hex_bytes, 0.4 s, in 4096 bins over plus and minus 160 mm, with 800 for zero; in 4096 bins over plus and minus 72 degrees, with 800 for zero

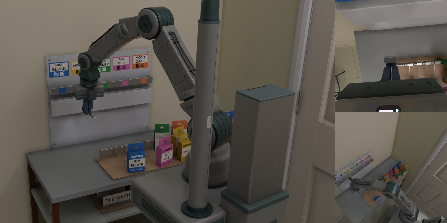R -296 608 1624, -9 98 17, 87 0 49, 3. Base. Camera 818, 1 34 94, 100 -3 0

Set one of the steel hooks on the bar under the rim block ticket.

BC25FD4FA7FD7F8800FFF800800800
